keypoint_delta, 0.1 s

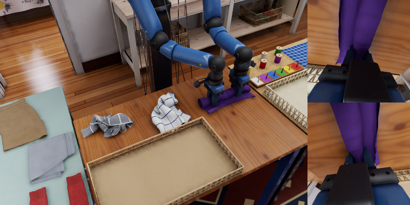R 230 859 871, 0 100 0, 40 0 -92, 30. L 362 859 929, 0 100 0, -40 0 92, 30. Base. Camera 872, -5 70 72, 100 7 0

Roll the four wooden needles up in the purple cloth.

R500501500501499497497500505 L500501500502500497498500505 B500500500
